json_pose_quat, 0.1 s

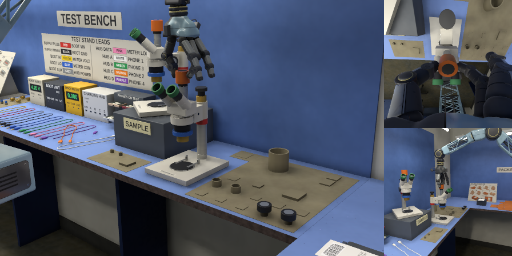R 859 26 348, 1 -5 -100, -9 -100 5, 38, tips 0 -32 175, 30 94 177, 0 30 177, -30 95 177. Base. Camera -322 -855 599, 78 56 -29, 58 -82 -2
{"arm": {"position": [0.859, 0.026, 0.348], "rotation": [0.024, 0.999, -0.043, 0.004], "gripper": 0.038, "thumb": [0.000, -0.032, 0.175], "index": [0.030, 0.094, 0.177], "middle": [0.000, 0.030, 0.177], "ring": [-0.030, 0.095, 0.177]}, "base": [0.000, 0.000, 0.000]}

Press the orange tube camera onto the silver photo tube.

{"arm": {"rotation": [0.022, 0.999, -0.043, 0.005], "gripper": 0.023, "thumb": [0.000, -0.005, 0.165], "middle": [0.000, -0.010, 0.160], "ring": [-0.030, 0.094, 0.177]}}
